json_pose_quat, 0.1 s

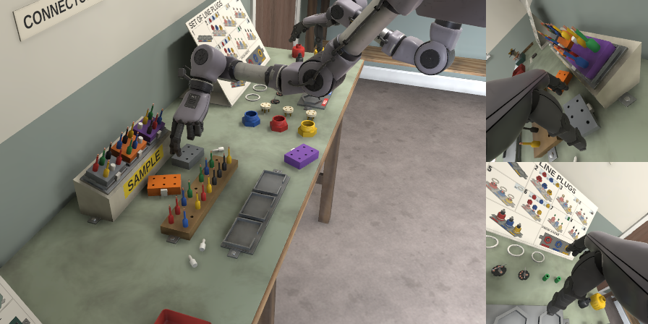R 514 -233 142, 23 0 -97, 97 -10 23, 96, tips 15 -12 123, 26 105 124, 5 106 125, -16 106 122, -40 102 103. L 537 380 62, 0 0 -100, 14 -99 0, 96, tips 15 9 124, 26 -104 125, 5 -104 125, -11 -40 66, -27 -38 59. Base. Camera -258 1253 786, 47 -68 -56, -82 -57 0
{"right": {"position": [0.514, -0.233, 0.142], "rotation": [0.077, 0.735, 0.668, 0.086], "gripper": 0.096, "thumb": [0.015, -0.012, 0.123], "index": [0.026, 0.105, 0.124], "middle": [0.005, 0.106, 0.125], "ring": [-0.016, 0.106, 0.122], "little": [-0.040, 0.102, 0.103]}, "left": {"position": [0.537, 0.380, 0.062], "rotation": [0.001, 0.998, 0.070, -0.002], "gripper": 0.096, "thumb": [0.015, 0.009, 0.124], "index": [0.026, -0.104, 0.125], "middle": [0.005, -0.104, 0.125], "ring": [-0.011, -0.040, 0.066], "little": [-0.027, -0.038, 0.059]}, "base": [0.000, 0.000, 0.000]}

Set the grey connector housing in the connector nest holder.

{"left": {"position": [0.536, 0.381, 0.049], "index": [0.026, -0.103, 0.125], "ring": [-0.012, -0.040, 0.066], "little": [-0.027, -0.037, 0.059]}}
